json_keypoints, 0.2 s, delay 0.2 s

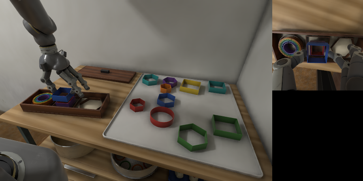R 514 201 92, 0 -3 -100, 10 -99 3, 68, tips 0 -47 176, 30 103 172, 0 44 178, -30 103 172. Base. Camera 15 -272 458, 82 21 -53, 24 -97 -2
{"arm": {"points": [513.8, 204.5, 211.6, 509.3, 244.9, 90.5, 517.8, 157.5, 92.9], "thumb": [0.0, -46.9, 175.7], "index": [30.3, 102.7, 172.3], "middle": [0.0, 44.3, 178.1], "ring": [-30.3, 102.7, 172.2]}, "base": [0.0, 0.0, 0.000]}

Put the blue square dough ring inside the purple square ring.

{"arm": {"points": [513.4, 204.2, 207.3, 509.8, 237.5, 86.4, 516.9, 164.8, 88.3], "thumb": [0.0, -42.2, 175.1], "index": [30.3, 102.5, 172.4], "middle": [0.0, 36.7, 177.3], "ring": [-30.3, 103.2, 172.4]}, "base": [-0.1, 0.0, 0.000]}
